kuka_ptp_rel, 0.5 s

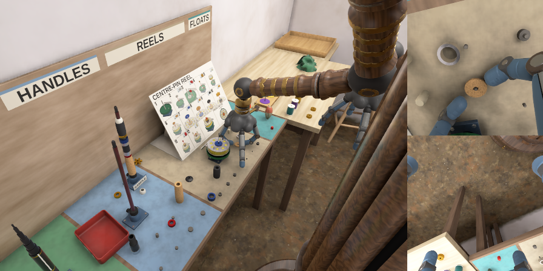R joints 37 27 -88 105 28 -104 -32, 506 7 185, 0 0 -100, 0 100 0, 195, tips 0 -110 179, 109 0 179, 0 109 179, -109 0 179. L joints -41 44 119 90 -40 -70 37, 478 424 10, 0 0 -100, 31 -95 0, 41, tips 0 30 162, 146 0 158, 0 -31 162, -146 0 158. Torso joints 566. Base. Camera -391 301 764, 74 24 -63, 31 -95 0

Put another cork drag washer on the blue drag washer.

L: PTP_REL {A1 -0.02, A2 -0.02, A3 0.03, A4 -0.08, A5 0.01, A6 0.08, A7 0.04}
L: GRIP(32.6)
L: SET_thumb({thumb_x 0.0, thumb_y -4.8, thumb_z 0.0})
L: SET_middle({middle_x -0.4, middle_y 4.0, middle_z 0.1})
